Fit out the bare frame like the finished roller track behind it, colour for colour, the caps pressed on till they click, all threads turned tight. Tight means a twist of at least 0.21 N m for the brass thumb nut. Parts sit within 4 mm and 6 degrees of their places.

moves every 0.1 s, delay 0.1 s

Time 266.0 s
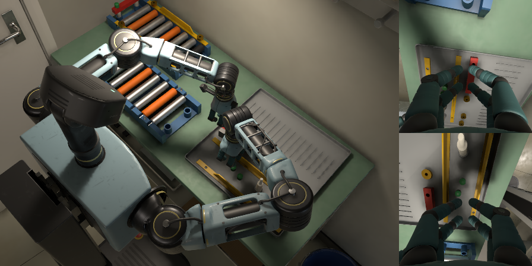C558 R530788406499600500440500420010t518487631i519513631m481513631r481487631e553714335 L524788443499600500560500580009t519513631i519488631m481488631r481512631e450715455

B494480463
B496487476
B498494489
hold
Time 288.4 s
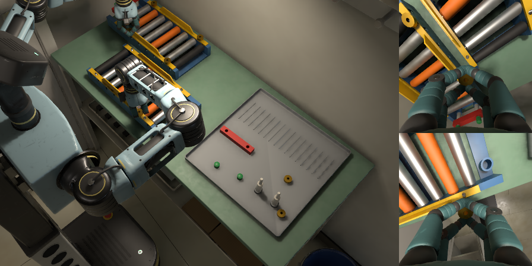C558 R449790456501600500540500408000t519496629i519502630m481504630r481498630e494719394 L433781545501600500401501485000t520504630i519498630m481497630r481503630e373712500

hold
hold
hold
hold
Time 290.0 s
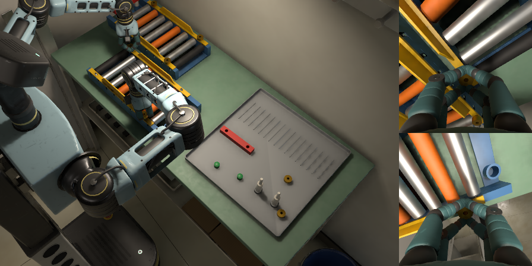C558 R452798458500600500540500408000t519496629i519502630m481504630r481498630e493723396 L433798541500600500401500485000t520504630i519498630m481497629r481503630e372718501

hold
R500499499
R500495499
R500489499
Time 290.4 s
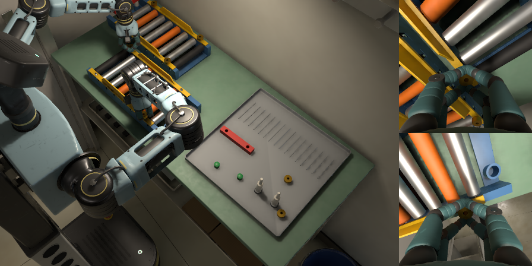C558 R452798458500600500540500408000t519496629i519502630m481504630r481498630e492723396 L433798540501600500401501485000t519504630i519498630m481496630r481503630e372718501

R500482498
R499479498
R498479497
R495485496
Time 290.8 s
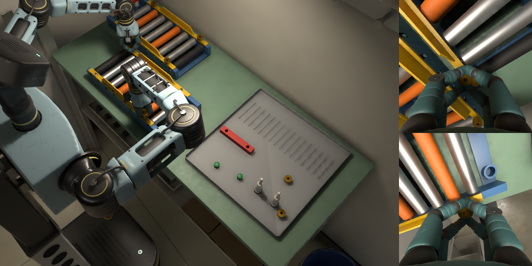C558 R452793458500600500540500408000t519496629i519502630m481504630r481498630e493722395 L433799540500600500401500485000t519504629i519498630m481496630r481503630e372718501

R491491495
R488496494
R488498494e497497503
R490499495e498498502
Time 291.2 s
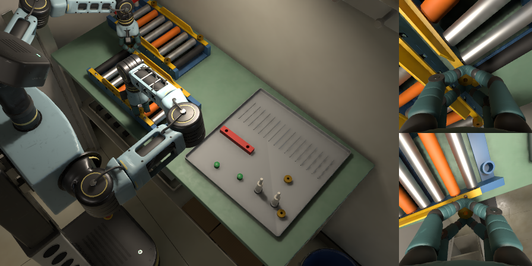C558 R450790457500600500540500408000t519496629i519502630m481504630r481498630e493720395 L433799540500600500401500485000t519504629i519498630m481496630r481503630e372718501

Re498498502
hold
hold
hold
R502502499
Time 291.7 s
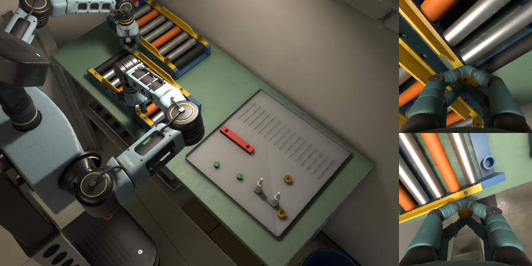C558 R448790456500600500540500408000t519496629i519502630m481504630r481498630e492719396 L433799540500600500401500485000t519504629i519498630m481496630r481503630e372718501

R505505500
R509508502501501500500
R511511503
R511513503
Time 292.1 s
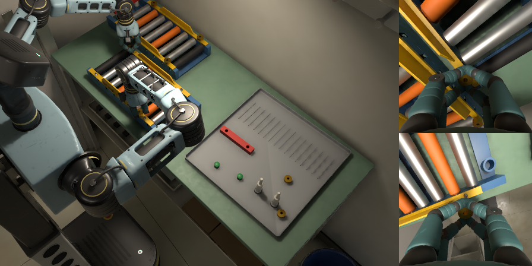C558 R449792457500600500540500408000t519496629i519502630m481504630r481498630e493720396 L433799540500600500401500485000t519504629i519498630m481496630r481503630e372718501

R510514502
R507513500
R504512499
R501510499
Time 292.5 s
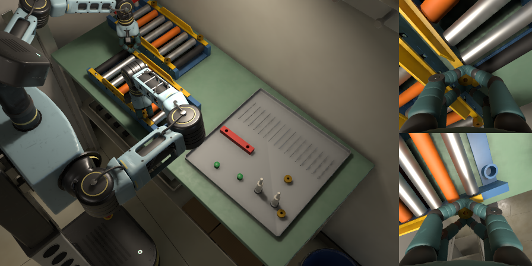C558 R453796457500600500539500408000t519496629i519502630m481504630r481498630e493722395 L433799540500600500401500485000t519504629i519498630m481496630r481503630e372718501

R500507499
hold
hold
hold
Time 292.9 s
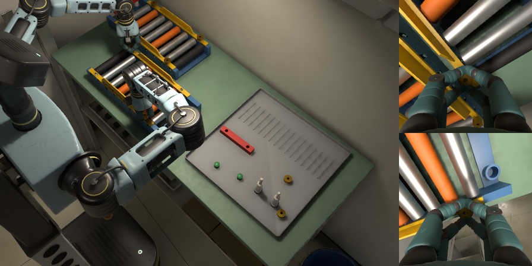C558 R453799458500600500540500408000t519496629i519502630m481504630r481498630e493724395 L433799540500600500401500485000t519504629i519498630m481496630r481503630e372718501

R500500499500525501500 L498499499500524500500
R500500499500549501500e500500500 L498499499500548500500
R500500499500569501500 L498499499501568500500
R499500499500577500500t499509496 L498499499501576500500
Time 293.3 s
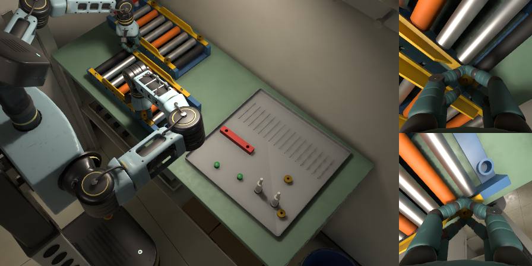C558 R453799458500600500511500401000t519496630i519502630m481505630r481498630e493724395 L433799540501600500401501513000t519504629i519497630m481496630r481503630e372718501

R499500499500579500500e499502501 L498499499501579500500
R499500499500580500500 L498499499500580501500
R499500499500580500500e499500501 L498499499500580501500
R500500498500580500500 L498499498501580501500
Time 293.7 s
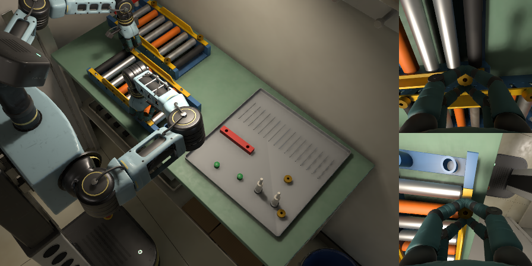C558 R453799458500600501432500427000t519496630i519502630m481505630r481498630e493724395 L433799541500600500445500583000t519503629i519496631m481496630r481502630e371720501

R500500498500580500500 L498499498501580500500
R500500498500580501500e501502499 L498499498500580500500
R499500499500581501500 L498499499500581500500e503502500
R499500499500581501500 L497499499500581500500
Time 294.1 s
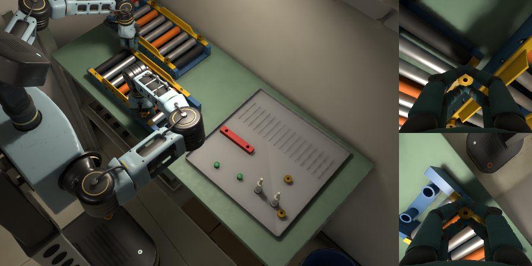C558 R453799458500600500400500506000t519496630i519502630m481505630r481498630e493725395 L433799540500600500528500596000t519503629i519497630m481497630r481503630e370721501

R499500499500580500500 L497499499501580500500
R499500499500580500500e499502501 L497499499501580500500
R499500499500580500500 L498499499501580500500
R499500498500580500500 L498499499500580500500
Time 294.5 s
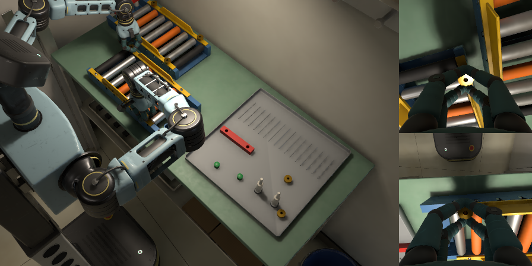C558 R453799458500600500441500581000t519495630i519502630m481505630r481498630e493725395 L433799540500600500592500540000t519503629i519497630m481497629r481503630e370721501

R499500498500580500500e500502500 L498499499500580500500
R499500498500580500500 L498499499500580500500
R499500499500580500500e499501501 L498499499501580500500
R499500499501580500500 L498499499501580500500
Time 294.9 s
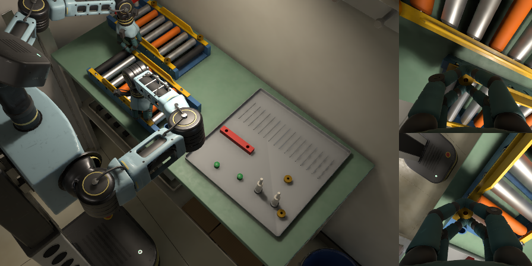C558 R453799458500600500525500597000t519496630i519502630m481505631r481499630e493725395 L433799540500600500589500455000t520503629i519498630m481498629r481504631e370723501

R499500499501580500500 L498499498500581500500
R499500499501581500500e500503500 L498499498500581500500e504501500
R499500499500581500500 L498499498500580500500
R499500499500580501500e499503501 L498499498500580500500
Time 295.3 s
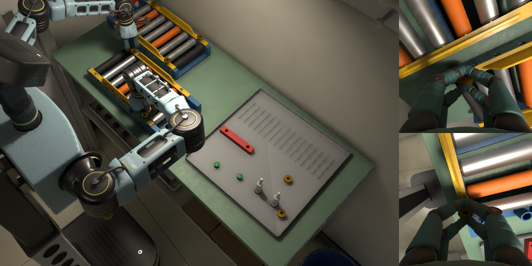C558 R453799458500600500591500542000t519495630i519502630m481505630r481499629e493726395 L433799541500600500523500403000t520503629i519497630m481497629r481504631e369723501

R499500499500580500500 L497499498500580500500
R500500499500576500500e499502501 L497500498501576501500
R500500499500556500500 L497500498501556500500
R499500499500532500500 L497499499500533500500
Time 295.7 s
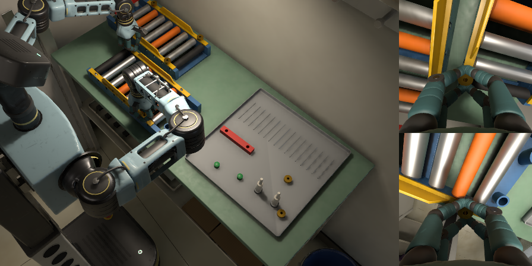C558 R453799458500600500591500459000t519495630i519502630m481505631r481499629e493727395 L433799540501600500442501419000t520503629i519496631m481497629r481504631e369723501

hold
L498499499500505501500t499493497
hold
hold
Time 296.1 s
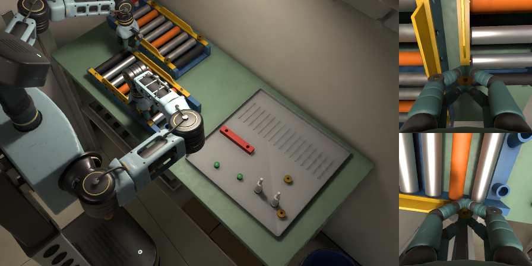C558 R453799458500600500582500443000t519496630i519502630m481505631r481499629e493727395 L433799540501600500427501431000t520503629i519496631m481496630r481503630e369724501

hold
L497498499
L497497499
L497496499
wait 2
Ri500486492r500512493 Lr500486492
Rt499504498i500492495m500491495r500506496 L498496499t499498499i500509495m500508496r500492495
Rt499495500i500504499m500502499r500494500 Lt499507501i500497499m500497500r500504499
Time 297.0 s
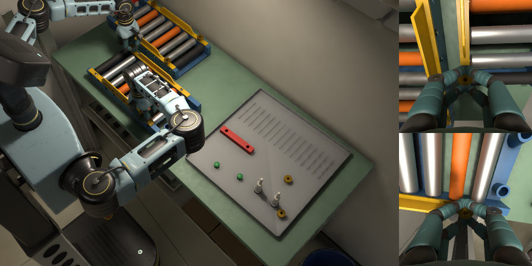C558 R453799458500600500582500443000t519496630i519502630m481505631r481499629e493727395 L433799540500600500427500431000t520503629i519496631m481496630r481503630e369724501

R500499498500497500500t499489501i500513501m500510501r500486502 L498496499500496500500t499513502i500489500m500489501r500512501
R499499498501477500500t499488501i500515501m500512501r500485502 L498495499500477500500t499513501i500487500m500487501r500514501
R500499498500454500500t500491501i500515501m500511501r500485502 L498496499500454500500t500510501i500488501m500488501r500513501
R500500499500436500500t500497501i500510501m500505501r500493501e500498500 L499498500500436500500t500503500i500491500m500494500r500506500
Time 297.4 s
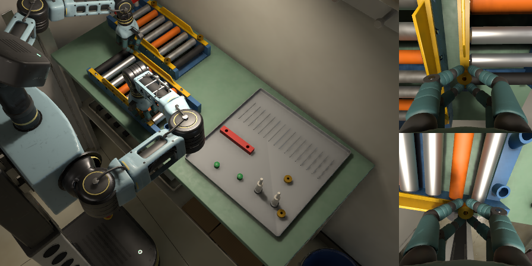C558 R453799458500600500585500448008t518487631i519511631m481512631r481489630e493727395 L432798540500600500431500427009t519513631i519489631m481488631r481511631e369723501

R501500500500428500500i500502500m500501500r500498500 L500499500500427500500i500494500m500499500r500501500
R500499499501425500500t500501500i500498500r500501500 L500499499500425500500i500499500e505497500
R500499498500424500500 L500498498500424500500i500503500
R500499498500424500500e499498501 L500498497500424500500
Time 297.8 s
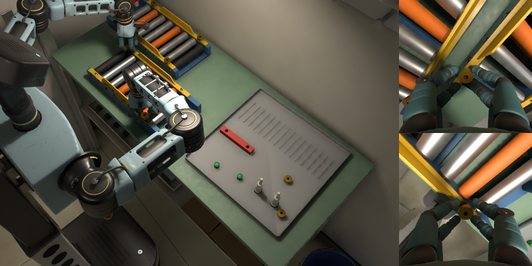C558 R453799458500600500598500518018t518484631i519518631m481517631r481483631e493726395 L432798541500600500498500400020t519517631i519480631m481483631r481517631e369723501

R500500498500424500500 L500499498500423500500
R500500499500424500500e499498501 L500499498500423500500
R500500499500423500500 L500499499500423500500
R500499499500423500500 L500499498500424500500
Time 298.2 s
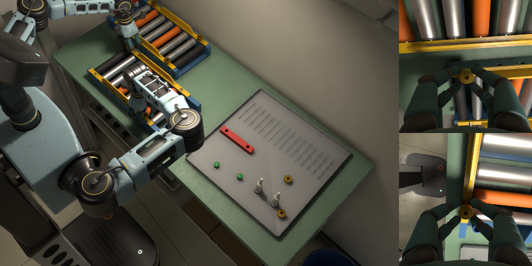C558 R453799458500600500552500585016t518484631i519516631m481517631r481483631e493726395 L432798541500600500573500432017t519517631i519483631m481484631r481516631e370722501

R500499498501423500500e499496502 L499499498500424500500
R500499498501424500500 L499499498500424500500
R500499498501424500500 L499499499500424500500
R500499499500424500500 L500499499500424500500
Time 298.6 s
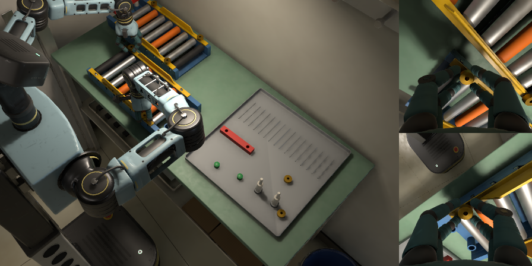C558 R453799457500600500471500596016t518484631i519516631m481517631r481484631e493725395 L432798540500600500600500509017t519517631i519484631m481484631r481516631e369722501

R500500499500423500500e499499501 L500499499500423501500e505496500
R500500499500423499500 L500499498500423501500
R500500499500423499500 L500499498500423500500
R500499498500424499500 L500498498500424500500
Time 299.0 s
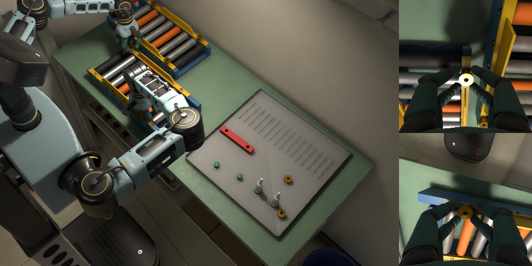C558 R453799458500600500409499542016t518484631i519516631m481517631r481484631e493724395 L432798541500600500560500580017t519517631i519484631m481484631r481516631e370721501

R500499498500424500500e500499500 L499499498500424500500
R500499499500424500500 L499499499500424500500
R500500499500423500500t500505500i500496500m500495500r500505500 L500499498500424500500t500496500i500504500m500505500r500496500
R500500499500423500500e499498501 L500499498500423500500e505496499
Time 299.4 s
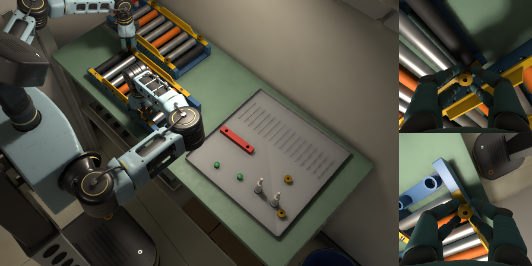C558 R453799458500600500408500461016t518484631i519516631m481517631r481484631e493724395 L432798540500600500481500598017t519517631i519484631m481484631r481516631e370720501

R500500498500423500500t500505500i500496500m500495500r500505500 L500499498500423500500t500496500i500504500r500496500
R500499498501424500500t500505500i500496500m500495500r500505500 L500499499500423500500t500496500i500504500m500499500r500496500
R500499498501428500500t500505500i500496500m500495500r500505500 L499499499500428500500t500496500i500504500r500496500
R499500499501447500500t500505500i500496500m500495500r500505500 L499499498500447500500t500496500i500504500m500499500r500496500
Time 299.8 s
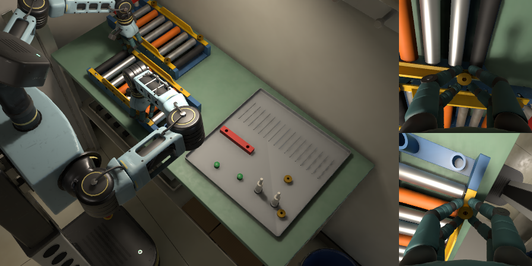C558 R453799458500600500468500405005t518490631i519512631m481511631r481489631e493724395 L432798540500600500414500551008t519512631i519488631m481487631r481512631e371719501

R499501499500473500500t500504500i500496500m500501500r500501500e499499501 L499500498500474500500t500496500i500504500r500496500
R499501499500510500500t499500500i500495500m500502500 L500500499500511500500t500496500i500499500r500496500
R499500498500542500500t500499500i500495500m500502500 L500500499500542500500t500499500i500501500m500502499r500499500
R499500498500563500500t500504498i500495497m500493497r500507497e500500500 L499500499500563500500t500498499i500505498m500507498r500495498e502502500
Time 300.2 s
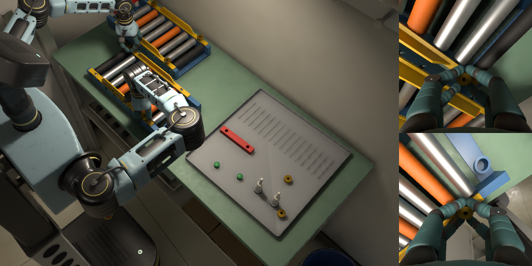C558 R453799458500600500508500400000t519494631i519509631m481509631r481491631e493724395 L432798540500600500401500513000t519507631i519491631m481485631r481508631e371719501

R499500499500573500500t500510496i500490495m500486495r500513495 L499500499500572500500t500495497i500512495m500513495r500490495
R500500499500576500500t500513494i500486492m500482492r500517492 L500499498500575500500t500492495i500516492m500516493r500484492
R500499498500577500500e500502500 L500499497500576500500t500491496i500516493m500514494
R499499498500577500500 L499499497500577500500i500515493
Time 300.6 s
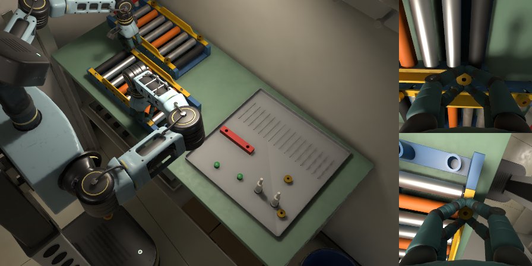C558 R453799458500600500441500420000t519495631i519507631m481506631r481495630e493724395 L433799541500600500434500575000t519505630i519493630m481492629r481503629e371719501

R499499498500577500500e499501501 L498498497500577500500
R499499498500577500500 L498499497501577500500
R499499498500577500500e499500501 L497498498501577500500i500513494r500488494
R499499498500577500500 L497498498501577500500
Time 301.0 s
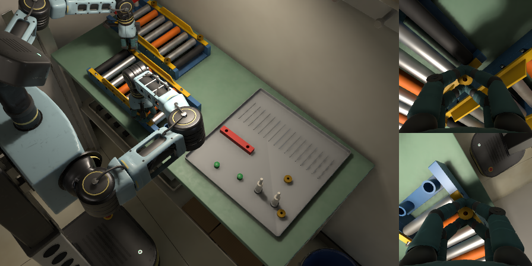C558 R453799458500600500400500491000t519495631i519507631m481506630r481495630e493725395 L433799541500600500513500599000t519502629i519496629m481495628r481503629e370721501

R499499499500577500500 L497499498500577500500
R499499499500577500500e499502501 L497499498500577500500t499493497m500510496
R499499499501577500500 L497499498500577500500
R499499499501576500500 L497499499501577500500
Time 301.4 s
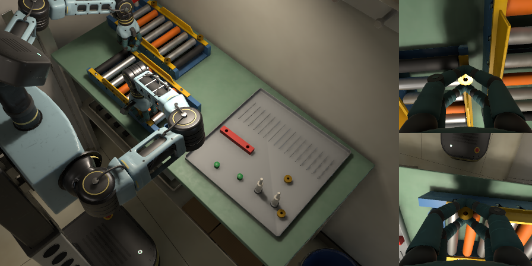C558 R453800458500600500427500569000t519495631i519507631m481506630r481495630e493725395 L433799540500600500583500556000t519503629i519497630m481495628r481503629e370722501

R499499499501576500500e501502499 L497499499501577500500m500509495r500487493e504501500
R499499499500577501500 L498499499500577500500t499492496
R499499499500577501500e500501500 L498499499500577500500
R499499499500577500500 L498499499500577500500i500512493
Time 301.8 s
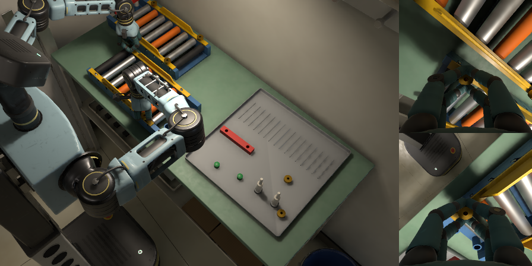C558 R453800458500600500503500600000t519495631i519507631m481506630r481495630e493726395 L433799540500600500597500476000t519503630i519497630m481497628r481503630e370722501

R499499499500577500500 L497499498501576500500
R499499499500576500500e499502501 L497499498501576500500
R499499498500576500500 L497499498500577500500
R499499498500577500500 L497499498500577501500
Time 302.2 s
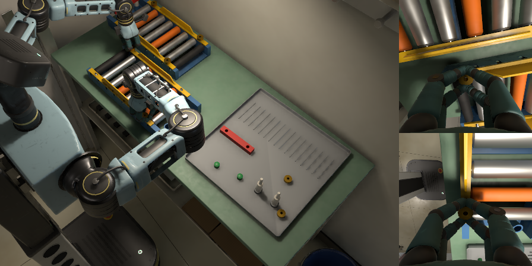C558 R453800458500600500576500564000t519495631i519507630m481506630r481495630e493726395 L433799540500600500547500411000t519503629i519497630m481497628r481503629e369723501

R499499498500577500500e500502500 L497499499500577501500
R500499499500577500500 L497499499500577500500
R500499499500573500500 L497499499500573500500i500513493
R500499499500553500500 L497499499500553500500
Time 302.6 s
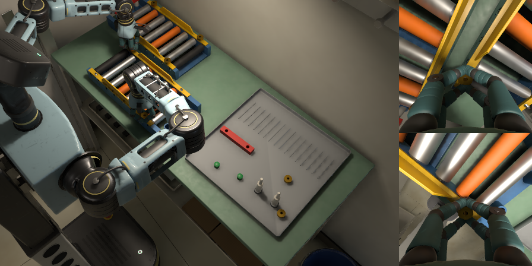C558 R453800458499600500599501486000t519495631i519507631m481506630r481495630e493727395 L433799540500600500464500407000t519502629i519497630m481496628r481502629e369724501

R499499499500531500500 L497499499501530500500
hold
Rt499507497i500491495m500490495r500510495
L498499499500501501500
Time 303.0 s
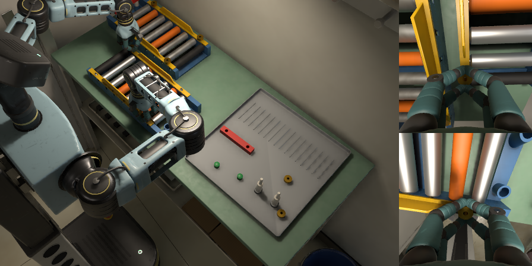C558 R453800458499600500582501443000t519495631i519507631m481506630r481495630e493728395 L433799540501600500427501432000t519502629i519496630m481496628r481501629e369724501

hold
Rm500489495
hold
hold
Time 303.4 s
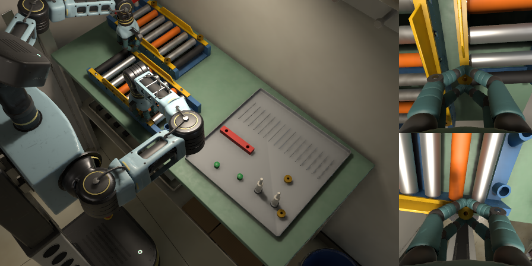C558 R453800458499600500582501442000t519495631i519507630m481507631r481495630e493728395 L433799540500600500426500433000t519502629i519496630m481496628r481501629e369724501

hold
R499498498
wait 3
Rt499506497i500492496m500491496r500508496 Lt499495497i500511494m500508496r500491495
R499497499t499499499i500498498m500498498r500501498 L498498499t499502500i500502498m500500499r500500499
Rt499491500i500506500m500506500r500492500 Lt499511502i500492501m500491502r500511502
R499497499500496499500t500489501i500509501m500509501r500490501 L497498499500496500500t499514502i500488501m500489502r500514502
R499498498500476499500t500490500i500509501m500509500r500490501e499496501 L498498499500476500500t500513502i500487502m500488503r500515502e504497500
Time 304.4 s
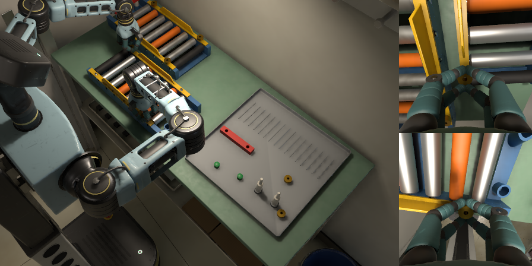C558 R453799458499600500582501442003t518490631i519510630m481509630r481491630e493728395 L433799540500600500426500433000t519508630i519493630m481492629r481506630e369724501

R500499498500454499500t500495500i500507501m500506500r500494501 L499499500500453500500t500506501i500489501r500509501
R501500499500436500500t500499500m500502500 L500499500501435500500i500492501m500497501r500503500
R501500499501428500500i500501500e501497499 L500499499501427500500t500499500i500495500
R500500499501425500500i500499500 L500499498501424500500i500501500m500501500
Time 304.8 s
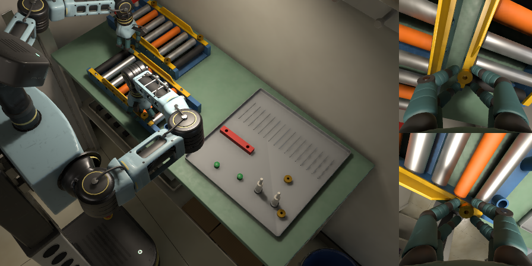C558 R452799458500600500599500487017t519484631i519518631m481516631r481484631e493727395 L432799541500600500465500406020t519517631i519481631m481483631r481517631e369723501

R500499498501424500500 L499499498500423500500i500503500
R500499498500424500500 L499499498500423499500
R500499498500423500500e499497502 L499499498500423500500i500502500
R500500499500423500500 L500499498500424500500e502497499
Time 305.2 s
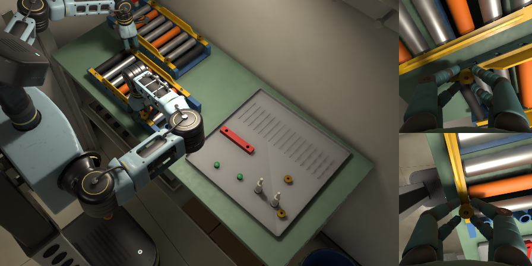C558 R452799458500600501576500565016t519484631i519516631m481516631r481484631e493726395 L432799540500600500547500412017t519516631i519483631m481484631r481517631e369723501

R500500499500423500500 L500499498500423500500i500501500
R500499499500424500500 L500498498500423500500
R500499499500424500500 L500499498500423500500
R500499499500424500500e499499501 L500499499500423500500
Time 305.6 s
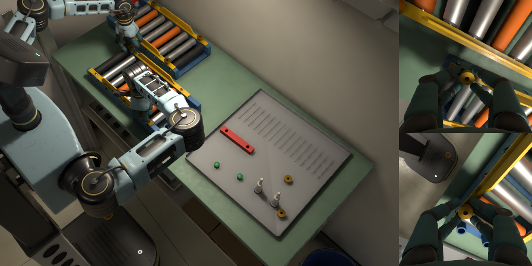C558 R452799458500600500502500600016t519484631i519516631m481516631r481484631e493725395 L432799540500600500597500476016t519516631i519484631m481484631r481517631e370722501

R500499499500423500500 L500499499500424500500
R500499498501423499500 L500499499500424500500
R500499498501423500500e499497502 L500498498500423500500
R500500498501423500500 L500499498500423500500e504497500
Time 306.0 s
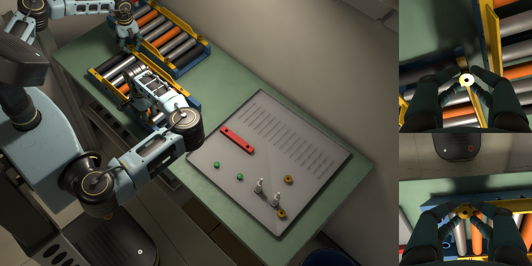C558 R452799458500600500427500568016t519484631i519516631m481516631r481484631e493725395 L432799541500600500582500557016t519516631i519484631m481484631r481517631e370722501

R500500499500423500500 L499499498500423500500
R500500499500424499500 L499499499500423500500
R500500499500424499500 L499499499500423500500
R500499498500424499500 L500499499500423500500
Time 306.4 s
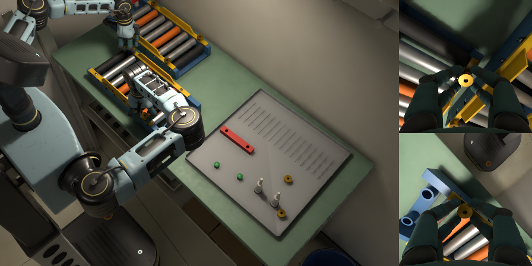C558 R453799458500600500400500491016t519484631i519516631m481516631r481484631e493724395 L432799540501600500512500599016t519516631i519484631m481484631r481517631e370721501

R500499498500423500500t500505500i500495500m500495500r500505500e500499500 L500499498500424500500t500494500i500505500m500505500r500496500
R500499498500423500500 L500499498500424500500e507496499
R500499499500423500500t500505500i500495500m500495500r500505500 L500499498499423500500t500494500i500506500m500505500r500496500
R500499499501424500500t500505500i500495500m500495500r500505500 L499498499499423500500t500494500i500506500m500500499r500495501
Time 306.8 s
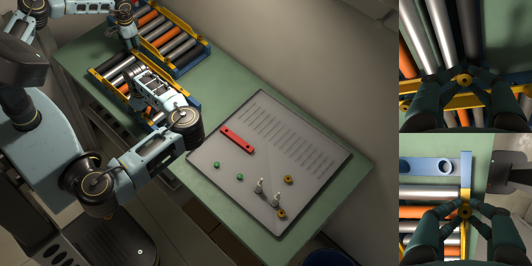C558 R453799458500600500441500420008t519488631i519513631m481512631r481487631e493724395 L432799540500600500434500575007t519511631i519488631m481486632r481514631e370720501

R500500499501427500500t500505500i500495500m500495500r500505500 L499499499500427500500t500494500i500506500r500496501
R499500498501447500500t500505500i500495500m500495500r500505500 L500499498500447500500i500506500r500495500
R499501498500473500500t500504500i500499500m500495500r500505500 L500500499500473500500r500494500
R499501499500511500500t500504498i500494497m500495497r500506497e499501501 L500500499500511500500t500496498i500505498m500505499r500495498
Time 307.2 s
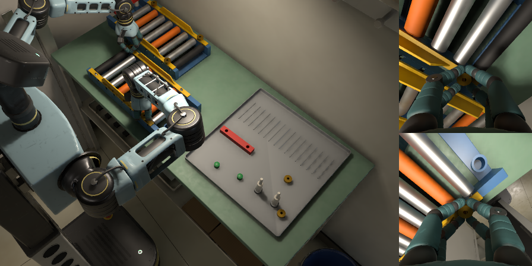C558 R453799458500600500508500400000t519493632i519509632m481508631r481491632e493724395 L432799540500600500401500513000t519506632i519493632m481485631r481509632e371719501

R499501499500542500500t499507496i500488494m500489494r500512494 L499500499500542500500t500491496i500511494m500512496r500490495
R499501499500563500500t499509494i500483491m500485491r500516491e499501501 L499500499501563500500t500488494i500517491m500517494r500485492
R499500498500572500500r500514492 L499500499501572500500m500514494r500487493
R499499498500576500500t500509496i500485493m500486493r500515493e500500500 L499499498500576500500t500489494i500518491m500512494r500487493
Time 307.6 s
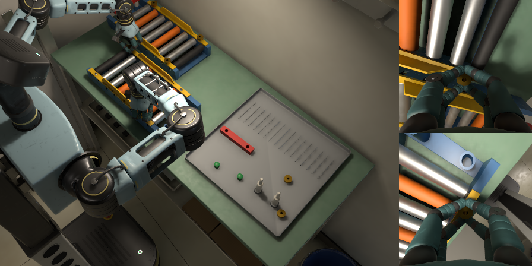C558 R453799458500600500468500405000t519495630i519506630m481506630r481494630e493724395 L433799541500600500414500552000t519504631i519493631m481492629r481504630e371719501

R499499499500577500500r500514493 L499499498500577500500
R499499499500577500500e499500501 L499499498500577500500
R499499499500577500500 L498499497500577500500
R499499499500577500500t499507497 L498499497501577500500
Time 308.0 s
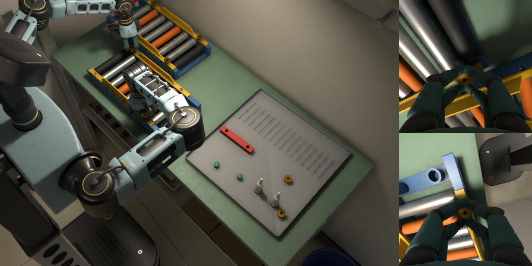C558 R453799458500600500408500461000t520497629i519503629m481503629r481497629e493725395 L433799541500600500481500598000t519504631i519493631m481492629r481504630e370721501

R500499499500577500500e500501500 L498500497501577500500e503501499
R500499498500577500500 L498500497501577500500m500511495
R500499498500577500500 L497499498500576500500
R499499498500577500500e500500500 L497499498500577500500
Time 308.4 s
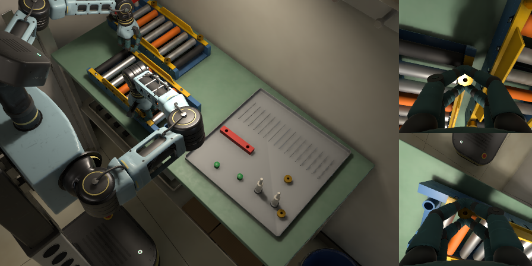C558 R453800458500600500409500543000t520497630i519503629m481503629r481497629e493725395 L433799541500600500561500579000t519502630i519496631m481493629r481505630e370721501

R499499498501576500500 L497499498500577500500
R499499498501576500500 L497500498501577500500
R499499498501576500500m500488494 L497500498501576500500
R499499498500577500500e499503501 L497500498501576500500
